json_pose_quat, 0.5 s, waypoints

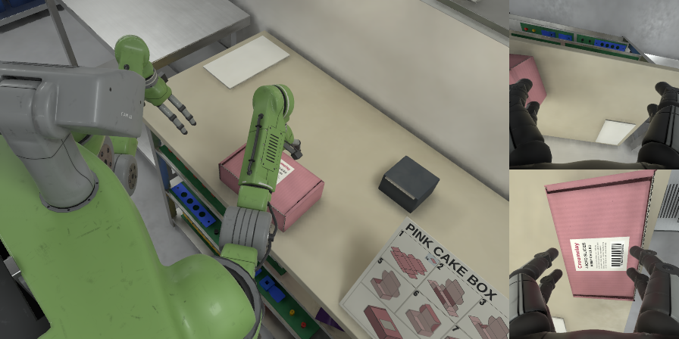R 548 143 1015, 14 1 -99, -99 -3 -14, 102, tips 18 -59 147, 18 59 147, -18 59 147, -18 -60 147. L 416 469 1035, 24 -3 -97, -14 99 -6, 126, tips 18 90 136, 18 -91 136, -18 -90 137, -18 90 137. Base. Camera -6 -370 1958, 41 45 -79, 75 -66 2
{"right": {"position": [0.548, 0.143, 1.015], "rotation": [0.053, -0.715, 0.695, -0.044], "gripper": 0.102, "thumb": [0.018, -0.059, 0.147], "index": [0.018, 0.059, 0.147], "middle": [-0.018, 0.059, 0.147], "ring": [-0.018, -0.060, 0.147]}, "left": {"position": [0.416, 0.469, 1.035], "rotation": [0.119, -0.074, 0.990, -0.023], "gripper": 0.126, "thumb": [0.018, 0.090, 0.136], "index": [0.018, -0.091, 0.136], "middle": [-0.018, -0.090, 0.137], "ring": [-0.018, 0.090, 0.137]}, "base": [0.000, 0.000, 0.000]}

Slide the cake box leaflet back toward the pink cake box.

{"right": {"position": [0.466, 0.042, 1.026], "rotation": [0.075, -0.459, 0.884, -0.038], "thumb": [0.018, -0.060, 0.147], "index": [0.018, 0.060, 0.147], "middle": [-0.018, 0.060, 0.147], "ring": [-0.018, -0.059, 0.147]}, "left": {"position": [0.456, 0.383, 1.038], "rotation": [0.127, -0.165, 0.975, -0.076], "thumb": [0.018, 0.071, 0.146], "index": [0.018, -0.069, 0.146], "middle": [-0.018, -0.068, 0.147], "ring": [-0.018, 0.069, 0.147]}}
